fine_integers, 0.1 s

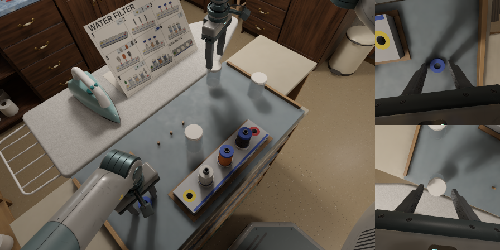R 738 -260 140, 0 0 -100, -24 97 0, 76. L 546 261 28, 0 0 -100, 1 100 0, 58. Base. Camera 304 285 738, 41 -37 -83, -70 -71 -3
73848,-26011,14037,3859,-31169,-5,7626,54641,26079,2830,109,31403,2,5840,0,0,0

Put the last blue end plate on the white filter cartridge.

73857,-26017,14032,3855,-31167,-5,7626,54694,26023,2860,121,31403,-5,3340,13,-8,-2
